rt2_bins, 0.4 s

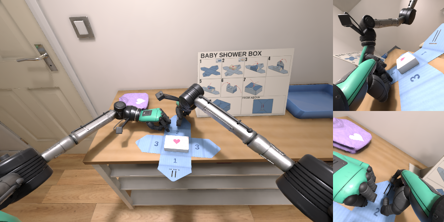R 601 95 24, -10 12 -99, 98 17 -8, 30, tips 17 17 107, 16 80 108, 6 43 75, -10 40 66, -21 39 59. L 544 133 10, 9 -59 -80, -12 79 -60, 0, tips 21 -44 81, 17 -48 125, 6 -44 75, -10 -40 66, -23 -39 60. Base. Camera 167 22 470, 72 21 -66, 24 -97 -4

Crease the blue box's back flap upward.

0 112 126 148 128 128 128 183 128 128 128 129 128 128 128 128 128 128 128 128 128 128 128 128 128 128 128 128 128 255 128 128 128 128 128 128 128 128 128 128 128 128 128 128 128 128 128 128
